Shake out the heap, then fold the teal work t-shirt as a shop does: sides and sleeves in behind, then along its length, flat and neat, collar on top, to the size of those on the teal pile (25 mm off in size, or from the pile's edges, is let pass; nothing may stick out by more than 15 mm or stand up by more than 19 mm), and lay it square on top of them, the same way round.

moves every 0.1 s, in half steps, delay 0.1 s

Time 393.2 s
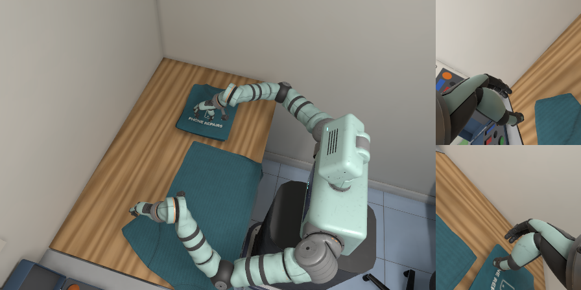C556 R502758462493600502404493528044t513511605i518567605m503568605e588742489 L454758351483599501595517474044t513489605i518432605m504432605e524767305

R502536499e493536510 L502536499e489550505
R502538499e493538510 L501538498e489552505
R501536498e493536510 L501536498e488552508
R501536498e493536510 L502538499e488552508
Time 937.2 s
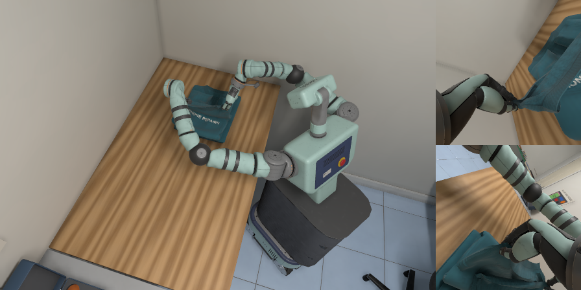C556 R529765486480597512454502411002t512533603i517547605m503547604e610747525 L468765504475595517482513402000t512468606i518457606m504464604e501756415

R487496473500494500500 L485496459499494502500 B500499484
R494496478502496501500 L489496467499494502500 B500500486
R494498484500496503500 L490496476500496500500 B500500489
R496498488499496502500 L494498484 B500500493
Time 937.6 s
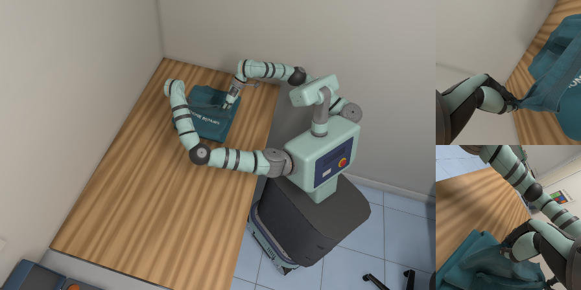C556 R529765486479597513454502411002t512533603i517547605m503547604e612747522 L468765505475595517482512402000t512468606i518457606m504464604e501756415

L499496490500498500500
R502496497
hold
hold
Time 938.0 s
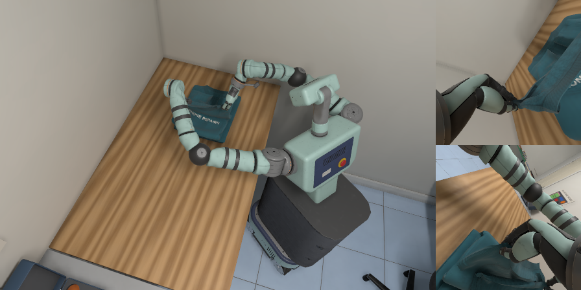C556 R529765486479597512454501411002t512533603i517547605m503547604e612747521 L468765504475595517482513402000t512468606i518457606m504464604e501756415

hold
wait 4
R509486518 L509486516499500502500
R514476536499502497500 L514476536499498504500
R517472543 L516472544498498506500
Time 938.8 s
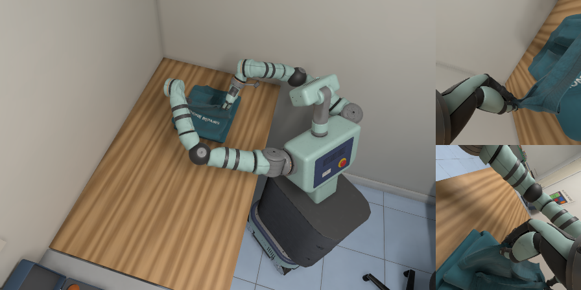C556 R529764489479597512454502411002t512533603i517547605m503547604e613746523 L468764507474595516482512402000t512468606i518457606m504464604e501755419

R517474543498502499500 L517474543498498506500
R516482544497502498500 L517480543498498506500
R518488545498502496500 L516488544498498506500
R519492547 L518492545498498506500
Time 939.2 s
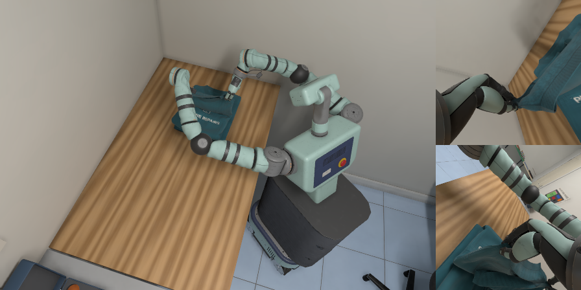C556 R532760499482598511453501412002t512533603i517547605m503547604e615745525 L471760517470594514483510402000t512468606i518457606m504465604e503753429

R518492548499502497500 L519492547499498509500
R517498547 L519496547499498509500
R517504547499502497500 L518502545498498506500
R519506547498502496500 L517504547498498506500
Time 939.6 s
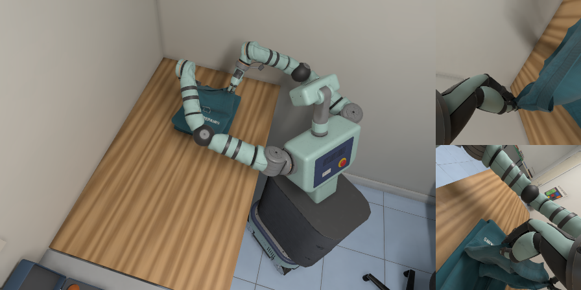C556 R536760510484598510452501412002t512533603i517547605m503547604e618746529 L475759528465593512484507402000t512468606i518457606m504465604e506752439

R518506545 L518506548500498507500
R518510545499502497500 L519512544500498507500
R517516543499502497500 L518516541498498506500
R516520542498502499500 L517518543498498506500
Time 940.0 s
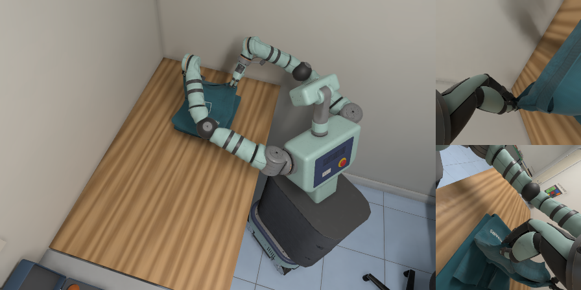C556 R539762520486599509451501413002t512533603i517547605m503547604e620748532 L478762538461591511486505401000t512468606i518457606m504465604e509753448

R516520542498502499500 L516520542498498506500
R517524540498502496500 L515524539498498506500
R516528534 L517528536500498507500
R514532533499502497500 L517530533500498507500
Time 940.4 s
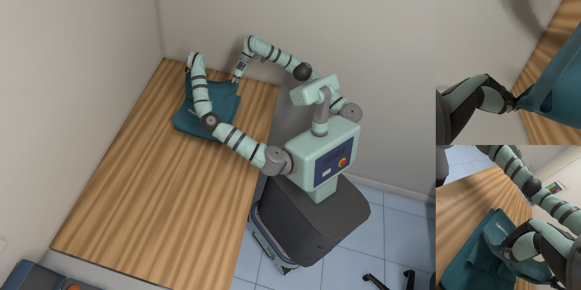C556 R541768530488599507450500414002t512533603i517547605m503547604e622752535 L480768548457590508487503401000t512468606i518457606m504465604e513755456

R513528531 L515526532498498506500
R511516519 L509514518
hold
R505496496500500500500 L505496496
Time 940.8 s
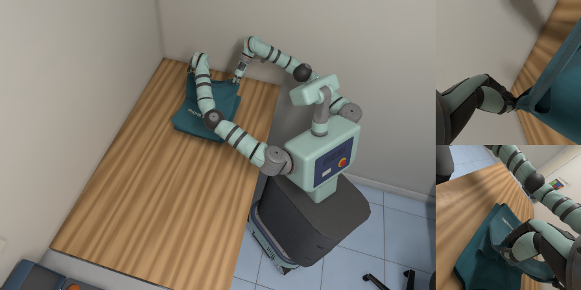C556 R543774536489599507449501414002t512533603i517547605m503547604e624754537 L482773553454588507488502401000t512468606i518457606m504465604e515756460

hold
hold
R503498499
hold
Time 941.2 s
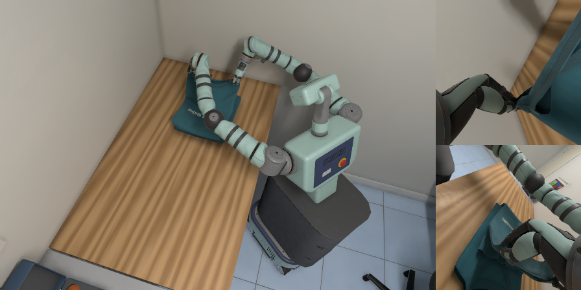C556 R543773535489599507449501414002t512533603i517547605m503547604e623754537 L482773553454588507488502401000t512468606i518457606m504465604e515756459

hold
hold
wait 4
R508516510498500499500 L508516510499500502500
R512534522 L512534522498500506500
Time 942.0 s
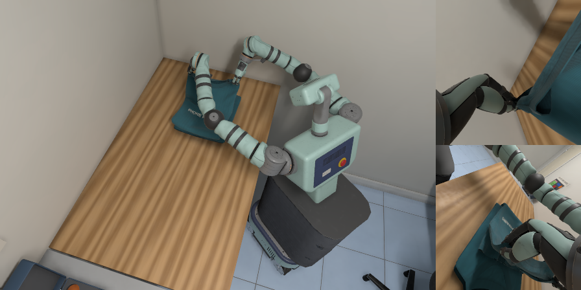C556 R543774535489599507449501414002t512533603i517547605m503547604e624755537 L482774554454588507488502401000t512468606i518457606m504465604e515757460

R513542528498502499500 L513542528498498506500
R512540525498502499500 L511540527498498506500
R511538517 L509538518
R508538510e502518504 L508536510
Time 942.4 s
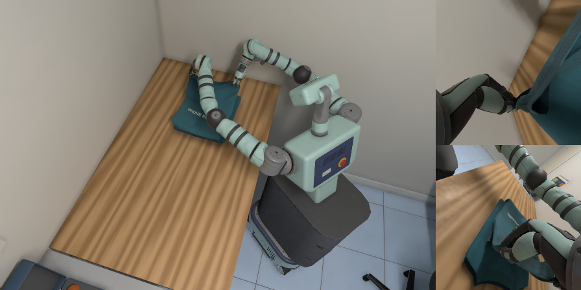C556 R545782541491599506448500414002t512533603i517547605m503547604e625760539 L484783559451587506489500401000t512468606i518457606m504465604e518760464

R507538507 L507534507
R507534507 L507532504
R505520503 L505518503
L504504501
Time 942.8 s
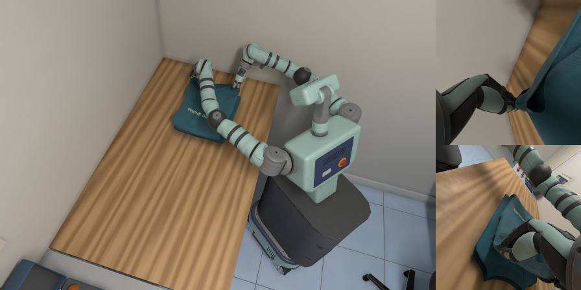C556 R545792544491599506448500414002t512533603i517547605m503547604e627765541 L485792562450586505489500401000t512468606i518457606m504465604e519764466

hold
hold
L503496495
hold
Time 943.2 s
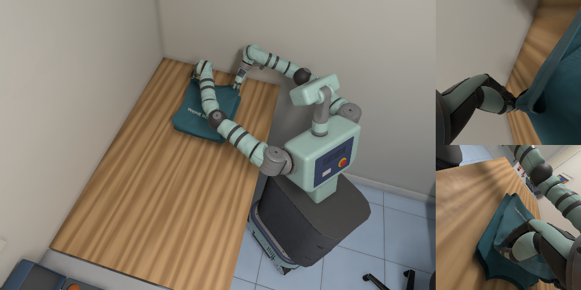C556 R545792543491599506448500414002t512533603i517547605m503547604e627765541 L485792562450586506489500401000t512468606i518457606m504465604e519765466

hold
R506498499
hold
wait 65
R505506496 L504506498500498500500
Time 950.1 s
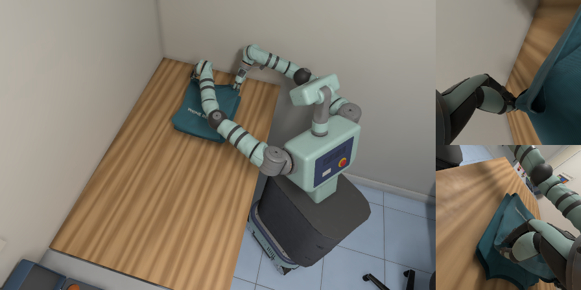C556 R546792544491599506448500414002t512533603i517547605m503547604e627765541 L485792562450586506489500401000t512468606i518457606m504465604e519765466

R507518497 L504516498500496500500
R506522499 L505520496500494500500
R506522499 L507520497500494500500e506506506
R507520497 L506518499500494500500
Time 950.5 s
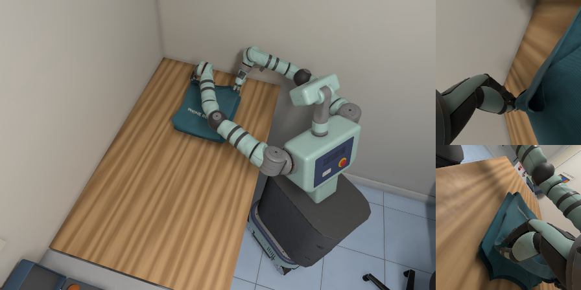C556 R546797544491599506448500414002t512533603i517547605m503547604e628768542 L485796562450587504492500400000t512468606i518457606m504465604e519766466

R507520497 L504516498500494500500
R506512499t502515494i500489495m500496498 L504510498t503481492i499511495m500500499
R504502501t502514495i500489496m500497499 L504500501t502489497i499505498m500496501
R506496502t502510496i500492497m500498499 L503496502t501501499i499495500m499488502
